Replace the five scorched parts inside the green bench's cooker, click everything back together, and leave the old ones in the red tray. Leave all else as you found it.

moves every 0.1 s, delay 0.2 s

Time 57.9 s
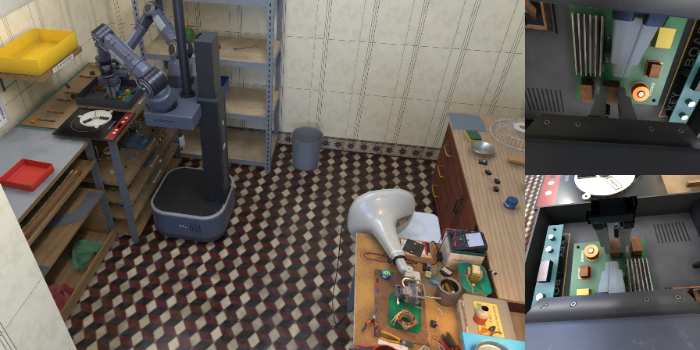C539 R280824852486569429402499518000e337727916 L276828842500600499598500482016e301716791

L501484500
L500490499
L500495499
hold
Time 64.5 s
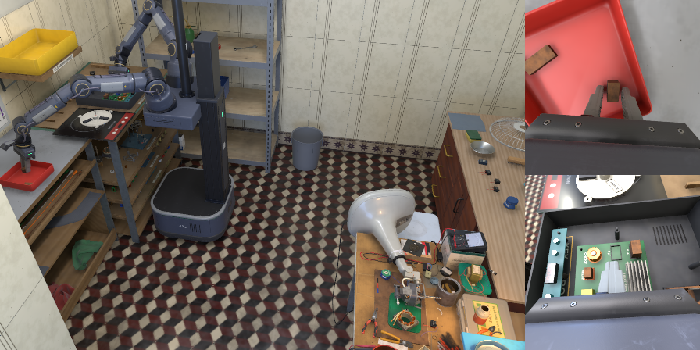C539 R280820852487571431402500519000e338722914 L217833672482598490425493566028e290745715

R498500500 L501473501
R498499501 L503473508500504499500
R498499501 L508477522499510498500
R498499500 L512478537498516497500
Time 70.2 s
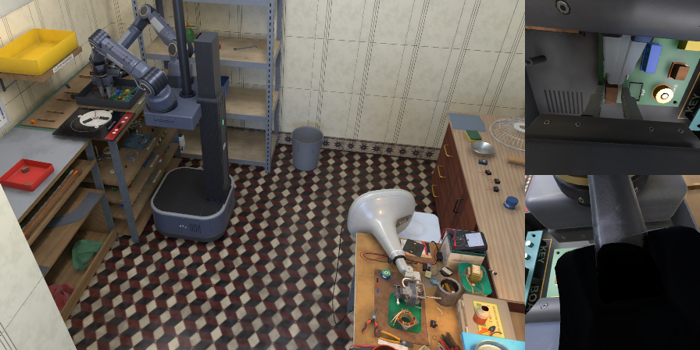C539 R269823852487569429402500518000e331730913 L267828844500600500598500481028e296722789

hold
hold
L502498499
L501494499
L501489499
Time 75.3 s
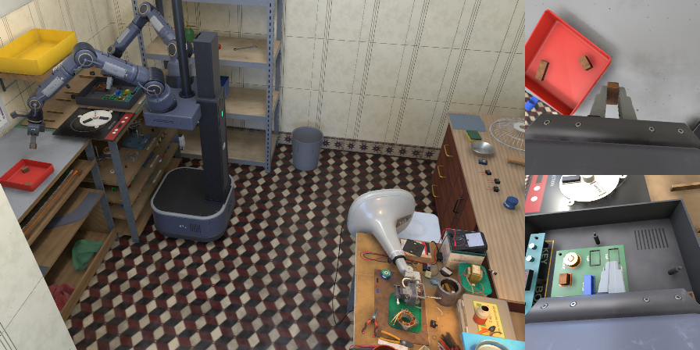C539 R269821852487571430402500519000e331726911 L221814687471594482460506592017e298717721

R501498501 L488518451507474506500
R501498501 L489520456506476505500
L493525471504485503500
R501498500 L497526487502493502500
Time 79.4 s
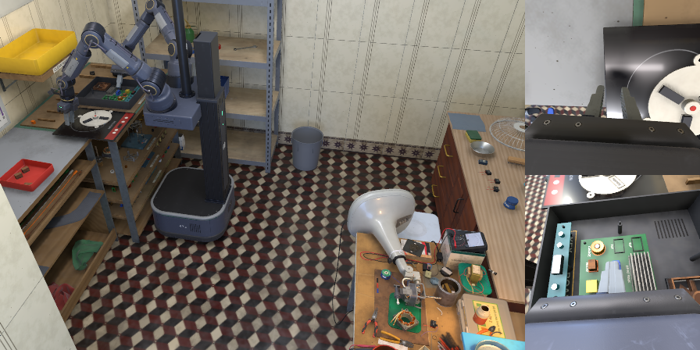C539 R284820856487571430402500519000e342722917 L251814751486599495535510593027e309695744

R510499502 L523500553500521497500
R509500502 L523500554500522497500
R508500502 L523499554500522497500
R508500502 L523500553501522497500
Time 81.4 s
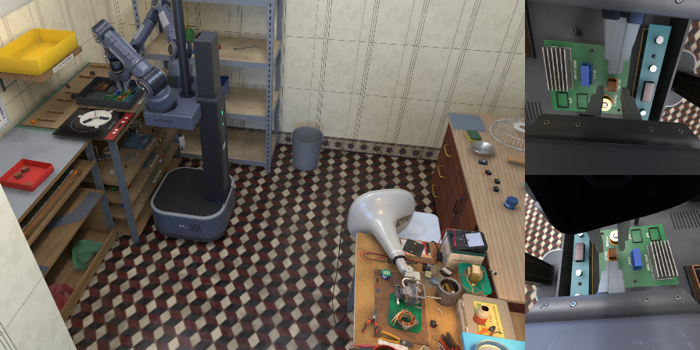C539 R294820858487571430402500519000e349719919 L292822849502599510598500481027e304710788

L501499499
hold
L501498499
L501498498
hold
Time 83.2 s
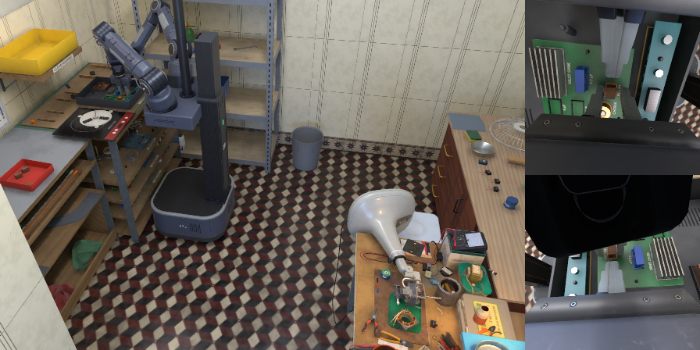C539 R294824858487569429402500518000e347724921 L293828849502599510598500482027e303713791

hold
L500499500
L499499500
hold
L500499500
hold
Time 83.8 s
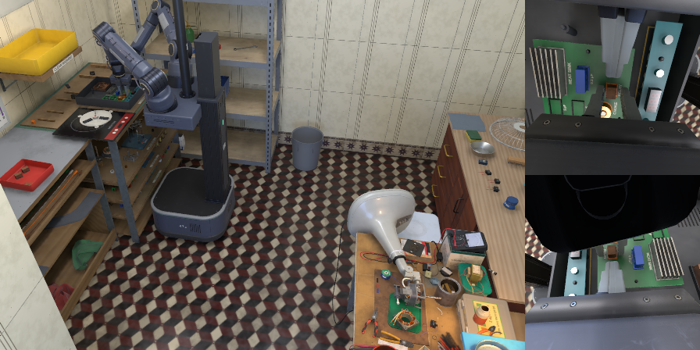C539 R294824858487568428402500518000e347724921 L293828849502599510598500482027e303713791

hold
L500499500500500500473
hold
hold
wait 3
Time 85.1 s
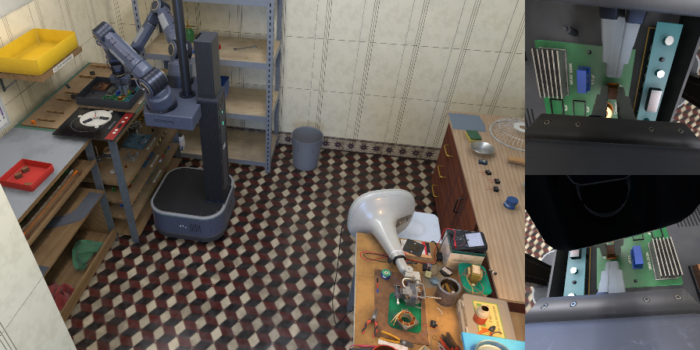C539 R294824858487568428402500518000e347724921 L293826850502599510598500482013e304711789

hold
hold
hold
hold
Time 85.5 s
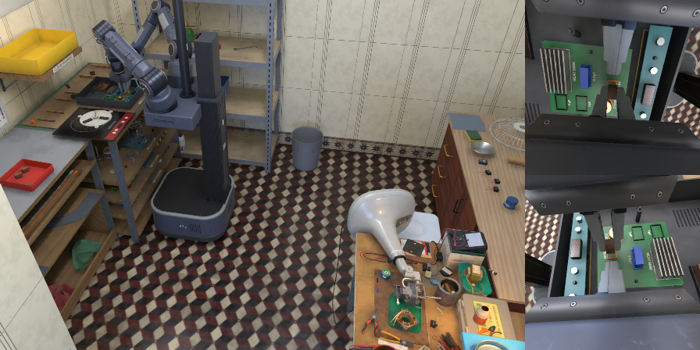C539 R294824858487569428402500518000e347724921 L293823849502599510598500482013e304711789

hold
L500501500
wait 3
R502513500 L497492491500498500500
L493484480499495500500
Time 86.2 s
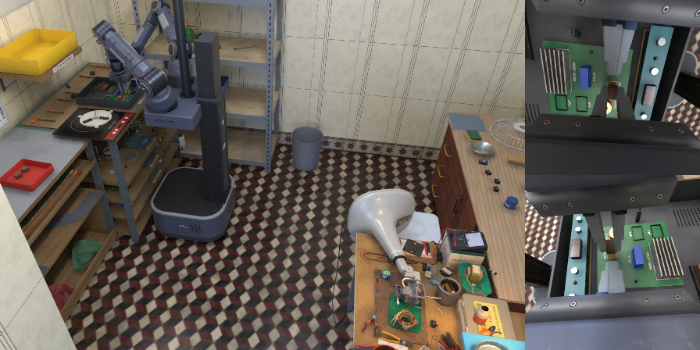C539 R294824858487569428402500518000e347724921 L293824849502599510598500482013e304711789

R502512500 L487480465499492500500
L484483453498489501500
R502511500 L481486446498487501500
R502510500 L481490444497487501500
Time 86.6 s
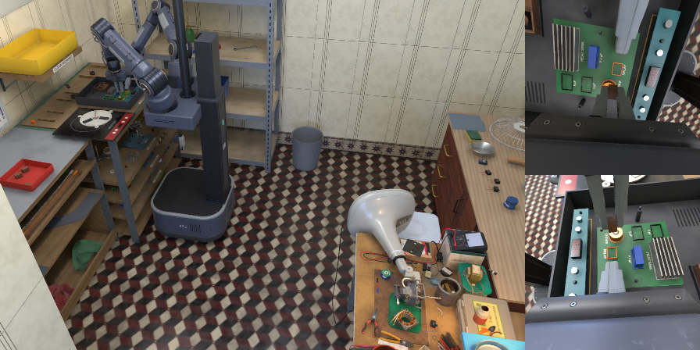C539 R294824858487569428402500518000e347724921 L288817837500600509600501492013e305704779

L480494443497487501500
R501509500 L480497443497486502500
R502508500 L480499443498486502500
R502507500 L480500443498486502500
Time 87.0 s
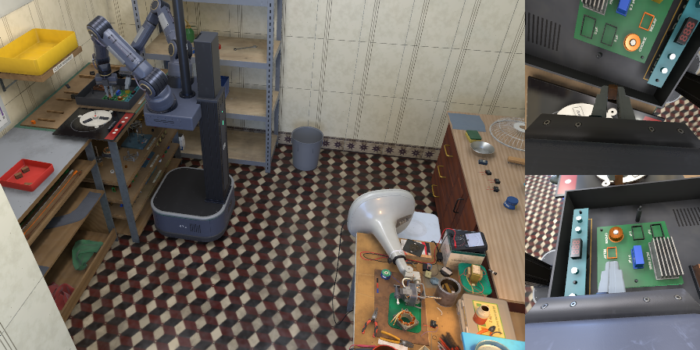C539 R294824858487569429402500518000e347724921 L278814812496600505599503514013e307698765

R502506499 L480500442498486502500
L480499443498486502500
R501504500 L480499443498486503500
R501504500 L480500443498487503500
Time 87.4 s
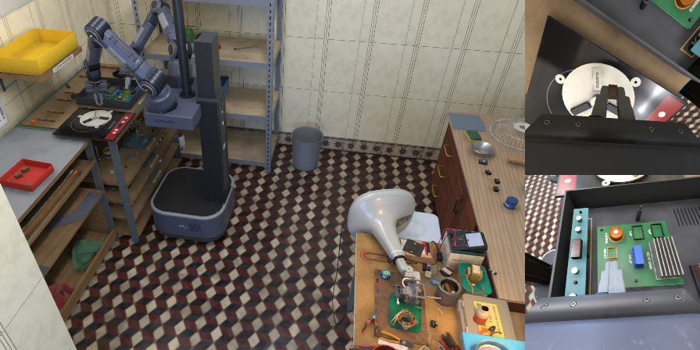C539 R294824858487570429402500518000e347723920 L271814791493600502595506531013e309695754

R501503500 L481500444498487503500
R502502499 L480500443499486503500
R501501499 L480500443499486503500
R501500499 L480500442499486503500
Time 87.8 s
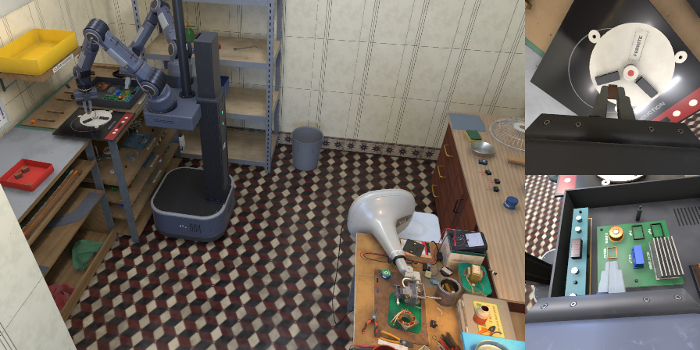C539 R294824858487570430402500518000e347723920 L262814768490599498587510548013e310694744

R501499499 L480499443499486503500
R501498499 L481499444499487503500
R501497499 L481500443499487504500
R501497500 L481500443499487504500
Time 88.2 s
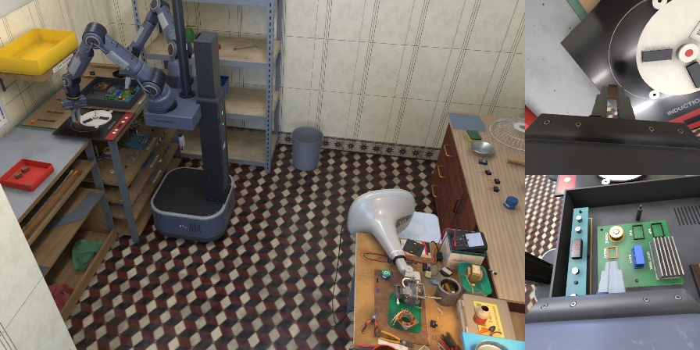C539 R294824858487571430402500518000e347722920 L253814742486599494574514565013e311696735

R501497500 L480500444499486504500
L480500444499486504500
R500498499 L481500443500486504500
R501497499 L481499444500487504500
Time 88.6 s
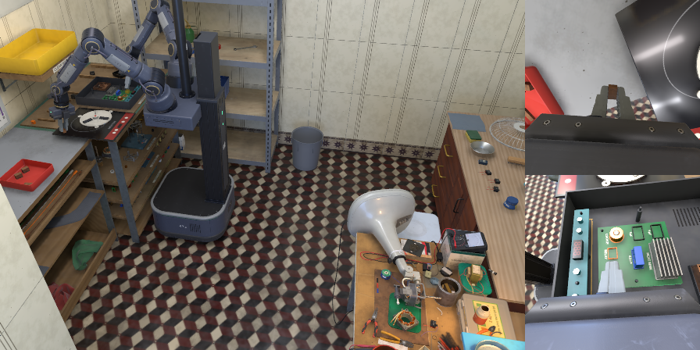C539 R294823858487571430402500518000e347721919 L245814722483598491561518577013e309700728

R501497500 L481499443500487504500
R501498500 L481500445500487505500
R500498500 L481499444500486505500
R501497500 L480500444500487505500
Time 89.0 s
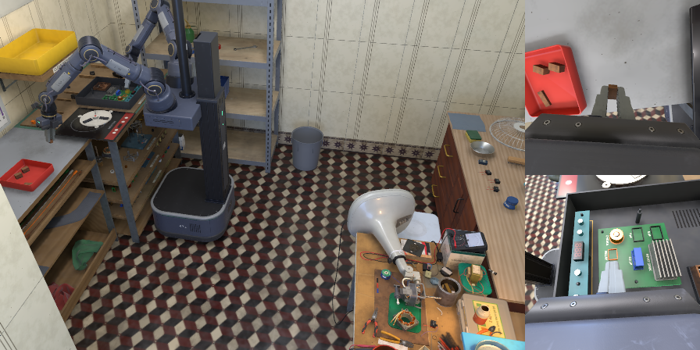C539 R294822858487571430402500518000e348721919 L237814699480597488545520587013e307706720

L480501444500487505500
R501498500 L481504444500487505500
L481508444500487505500
R501498500 L481513447501488505500
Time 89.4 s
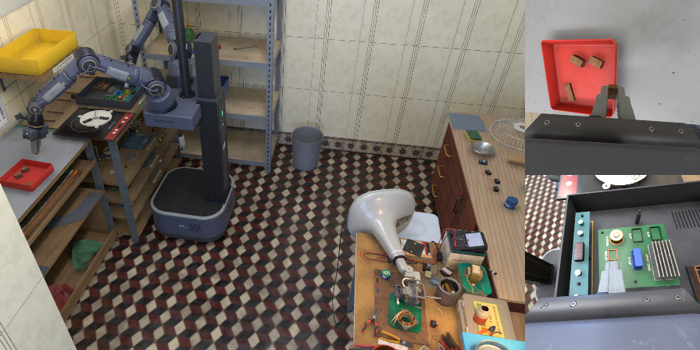C539 R294821858487571430402500518000e348720919 L227815673476596484524522595013e304717712

L482517448501488505500
R501498500 L484520454500489505500
L490523470500493504500
R501499500 L495526486500497502500
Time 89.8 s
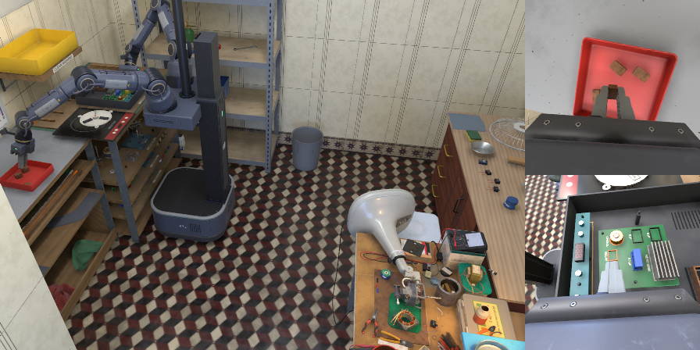C539 R294821858487571430402500518000e348719919 L221822655473595481508522597013e299737704

R501499500 L499526496
L500522500
L501513500
R501499501 L501504501
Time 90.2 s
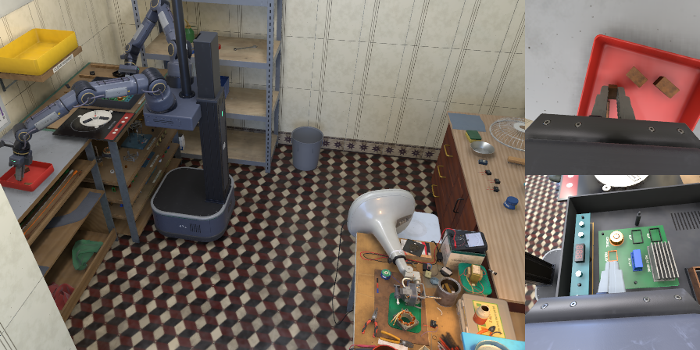C539 R294820858487571430402500518000e348719919 L219833651472594481505522597014e297750703

hold
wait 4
R501500500
hold
hold
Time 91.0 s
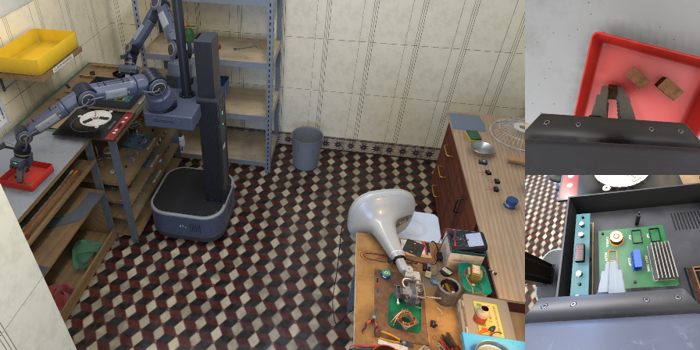C539 R294820858487571430402500518000e348719919 L219833651472594480505522597013e297750703

hold
L501502501500499500526
hold
hold
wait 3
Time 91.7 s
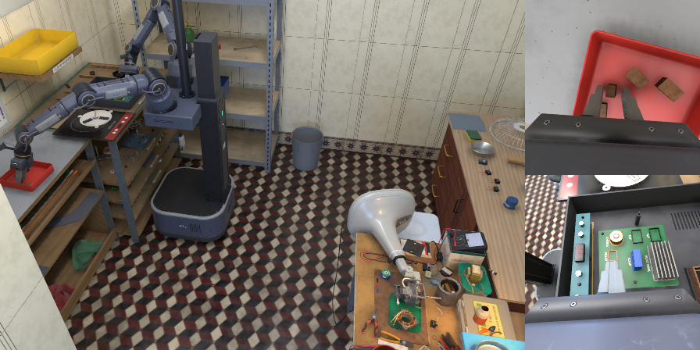C539 R294820858487571430402500518000e348719919 L219833651472594480504522597039e297750703

R501499502501501499500 L502494501
R502499503501503498500 L502485501
R503498504502504497500 L501475500
R504498506503506495500 L501472501
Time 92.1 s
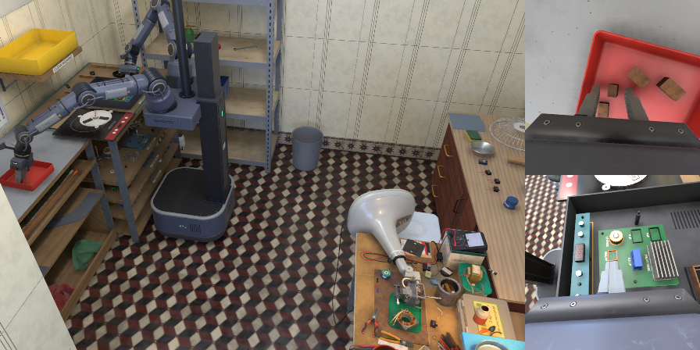C539 R294820858487571431402502520000e349718918 L219831651472594480504522597039e297748703

R504497507504507494500 L502476509500501499500
R505497508504509493500 L506483525500503498500
R506496508504510493500 L509487541500504498500
R506496509505510493500 L511488551500504498500
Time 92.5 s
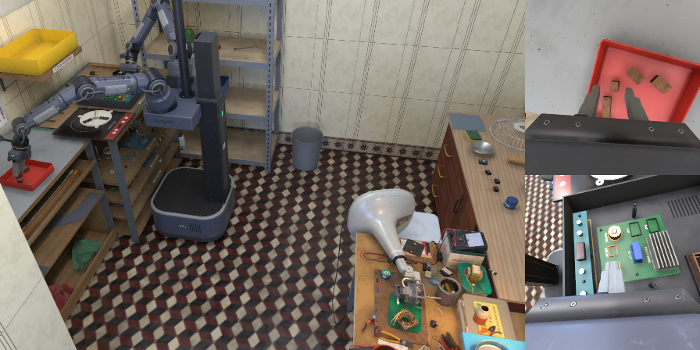C539 R296819861487576436405508530000e349713915 L220822655473594481507522597039e298738705

R505496509505510492500 L512489555501504497500
R505496509505510492500 L512490558501505496500
R505496509505511493500 L512490558501505496500
R506496508505511494500 L512490559501505496500
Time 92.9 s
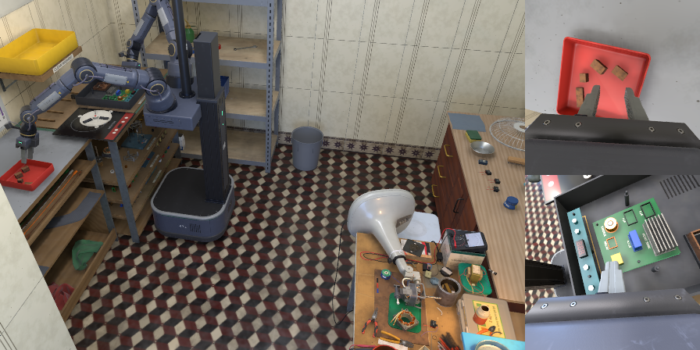C539 R297818864486581443411516544000e350707910 L224818676475595482513521597039e300721713

R506497508504511494500 L513491556500505497500
R505496509505511494500 L513493558501505497500
R505496509505511494500 L512495557501505497500
R505496508505511494500 L512497557501505496500
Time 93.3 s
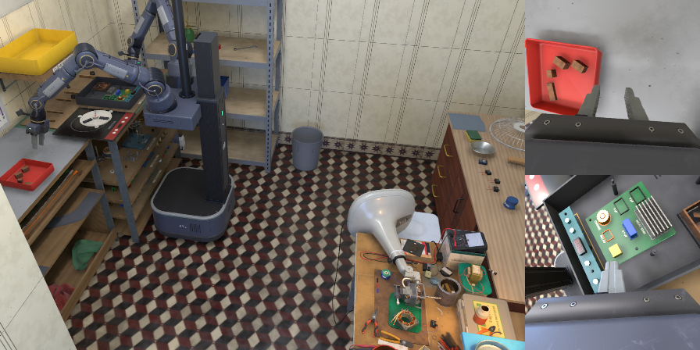C539 R300816868485587452423520560000e351701905 L230814703479597485522520596039e302710724

R506496508504511495500 L512498557501505496500
R506496509504512495500 L512499557501505497500
R506496509505512495500 L512500557501505497500
R505496508505512495500 L512500558501505497500
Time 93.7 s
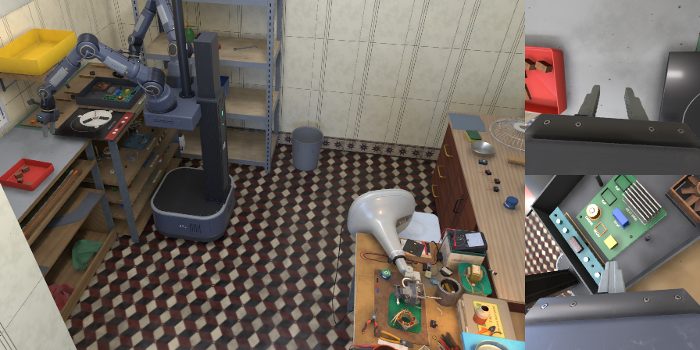C539 R302815872485590460435522573000e353697901 L234814726482598487529518594039e303704734

R505496508505512496500 L512500557501505497500
R505496508504512496500 L513499558501505497500
R506495509504512496500 L513499558501505497500
R505495509504512496500 L512499557501505497500
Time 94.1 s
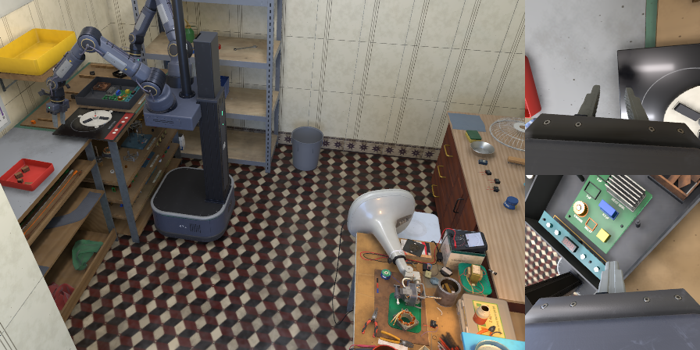C539 R303814875484593467448520583000e354692895 L239814747485598489536516592039e303701746

R505496508505512497500 L512500556501506497500
R505496508505512497500 L512500558502506497500
R505496508505512497500 L512500556502505497500
R506495508504513498500 L512499558502505497500
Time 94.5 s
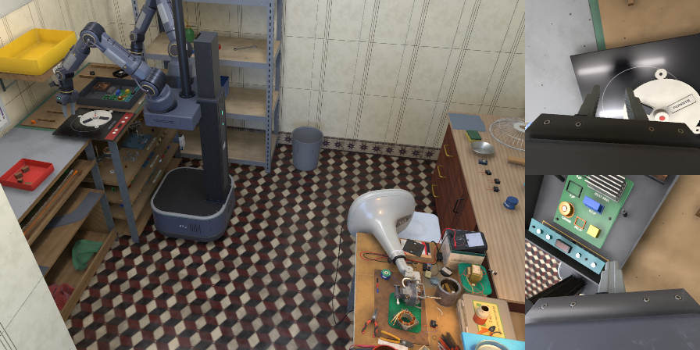C539 R305812879484596477466517593000e355689891 L244814773489599492544512589039e303701756

R506495508504513498500 L512499557501505497500
R505495509505512498500 L512499556501505498500
R505496508505512498500 L512501556502505498500
R505496508504512499500 L512502556502505497500
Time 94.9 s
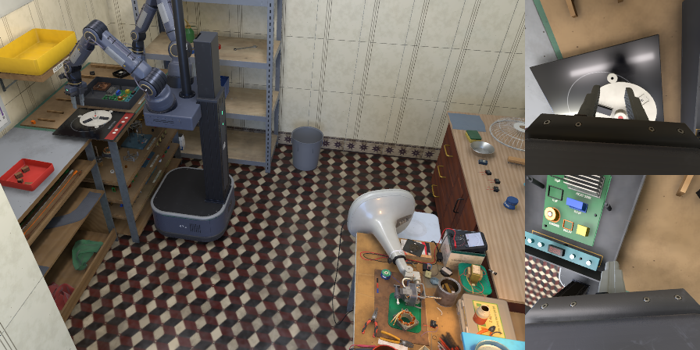C539 R307810883484598486484511598000e357686886 L249814797492600494551509586039e302702768

R505495508504513499500 L512503556502505497500
R505495508505513499500 L512504556501505498500
R505495507505512500500 L512506556502505498500
R505496506504511500500 L512508556502506498500
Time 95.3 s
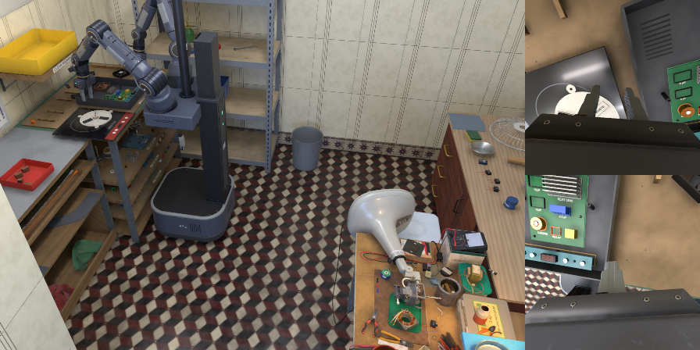C539 R309809886483598494500506600000e358684881 L253816817495600496556506582039e302707780

R504496506503510500500 L511509555502506498500
R504497505503508500500 L512509555502505498500
R503497504502506500500 L510507548502504498500
R503498502502504500500 L508505536502503498500
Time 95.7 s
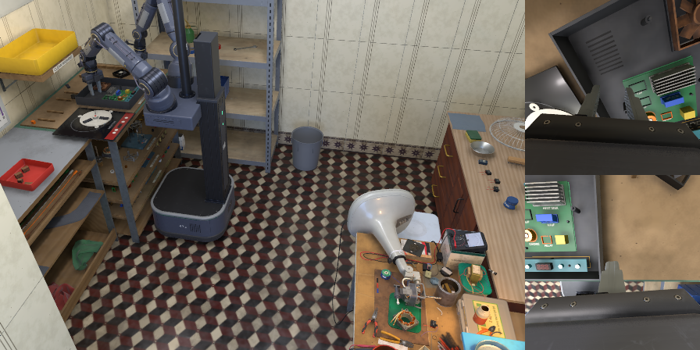C539 R310807888483599501514502599000e359682877 L258819840498600499563502578039e302716792

R502498501501503500500 L505503521501502499500
L503502508
L501500501
hold
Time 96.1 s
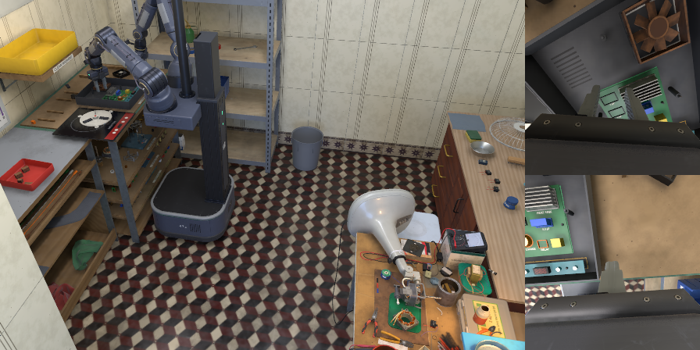C539 R311807889483599503519500598000e359682876 L260821851500600499565500576039e302722798

hold
hold
hold
R501499498 L501498498
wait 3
B500499500
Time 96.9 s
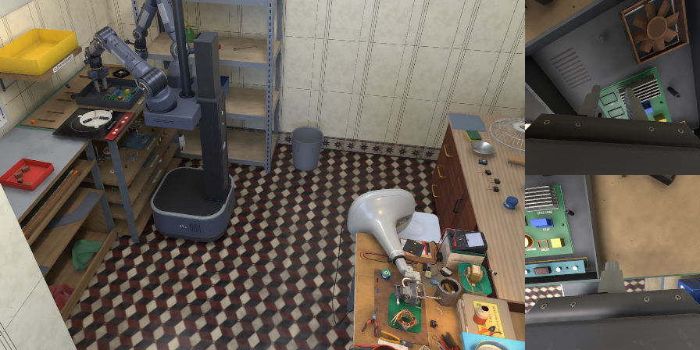C539 R311807889483599503519500598000e359682876 L260821851500600500565500576039e302721798

B499490500
B499475500
R501500501 B498460500
B498451500
B497452500
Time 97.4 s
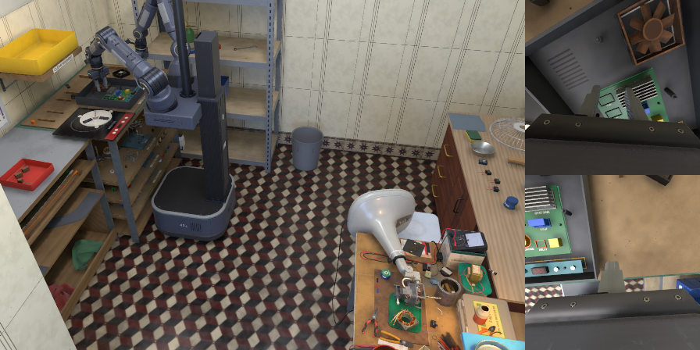C539 R312807894483599503519500598000e361682884 L261821856500600500565500576039e304721806

B498462500
B499479500
hold
hold
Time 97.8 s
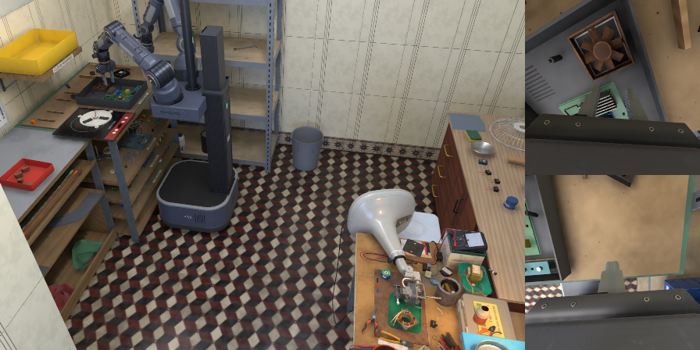C539 R317807913483599503519501598000e365682899 L266821875500600499565501576039e308721822

hold
hold
hold
hold
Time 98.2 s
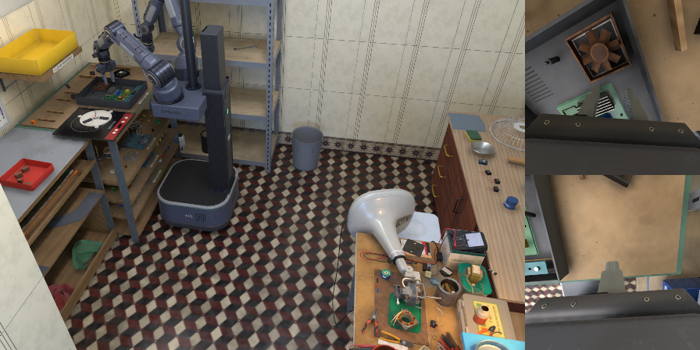C539 R316807912483599503519500598000e365682899 L266821873500600500565500576039e308721821

hold
L491501500
L482502503
L472504504
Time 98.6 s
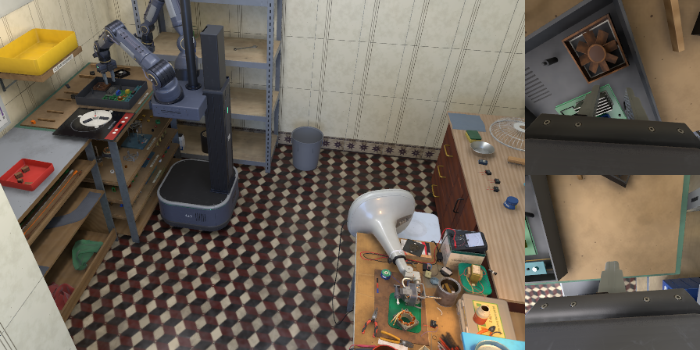C539 R316807912483599503519500598000e365682899 L266821874500600500565500576039e308722822

L470504505
L475504504
L483503503
L491501501
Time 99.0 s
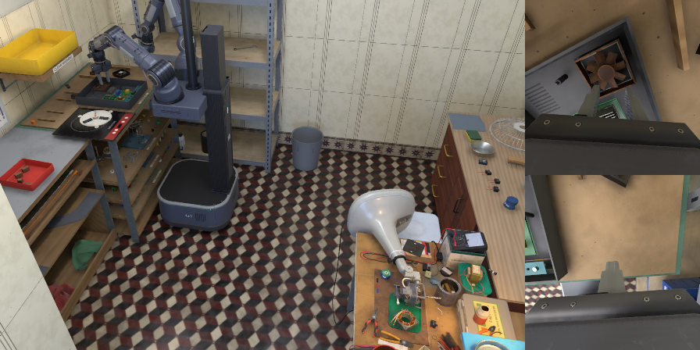C539 R316807912483599503519500598000e365682899 L255823876500600500565500576039e304734824

hold
hold
hold
L500504499
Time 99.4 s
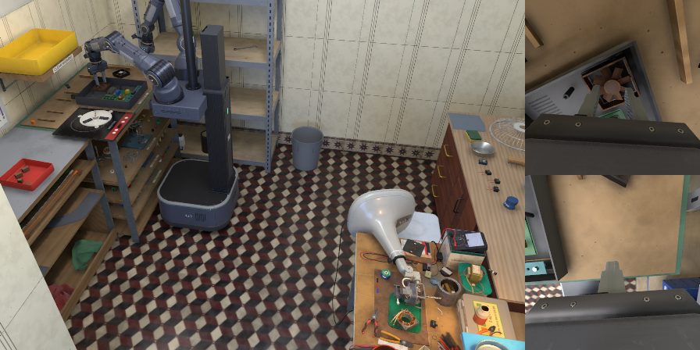C539 R316807912483599503519500598000e365682899 L251823877500600500565500576039e303737825

L500509499
L500511499501500501500
L499509499
L500505499
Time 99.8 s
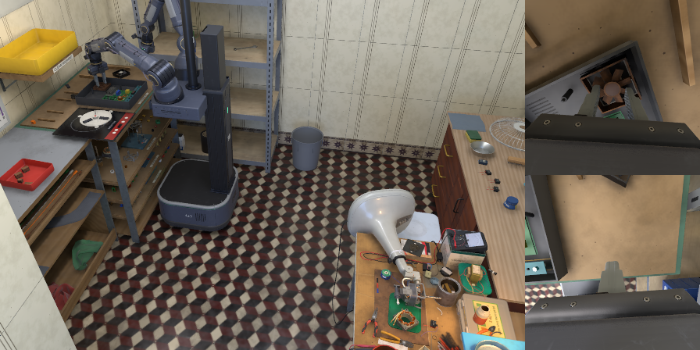C539 R316807912483599503519500598000e365682899 L251827877500600500565500576039e303739825

hold
hold
L501500499500500500460
hold
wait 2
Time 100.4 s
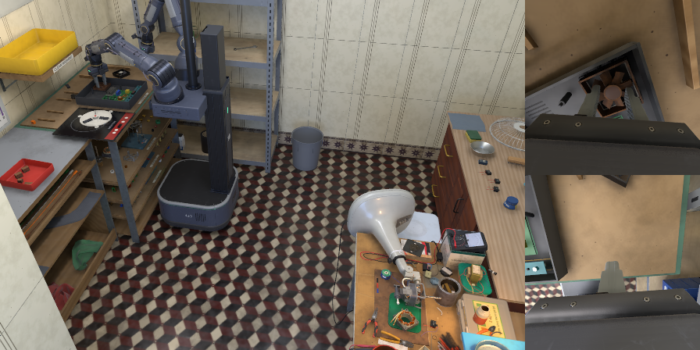C539 R316807912483599503519500598000e365682899 L251828877499600500565500576039e302740825

hold
hold
L501499498
L503491497
L505480493
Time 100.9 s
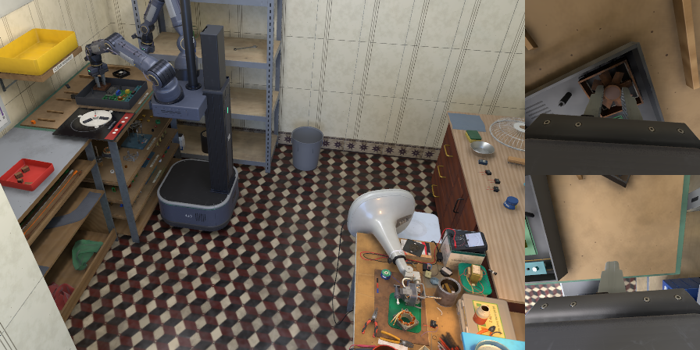C539 R316807912483599503519500598000e365682899 L251828877499600500565500576028e302739825

L513470482
L522467471
L527465464
L528466460
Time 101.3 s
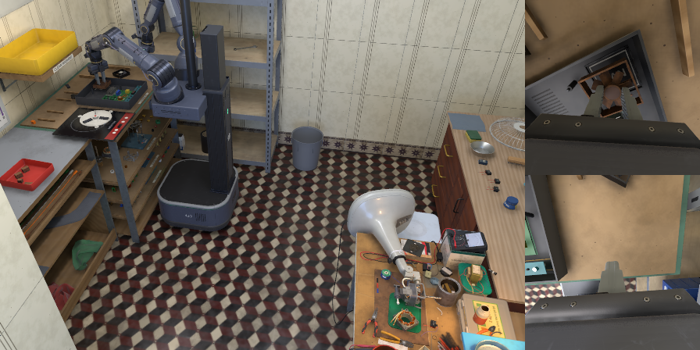C539 R316807912483599503519500598000e365682899 L255818871499600501565500576028e304725819

L523470455
L516475450
L506483445
L499491442
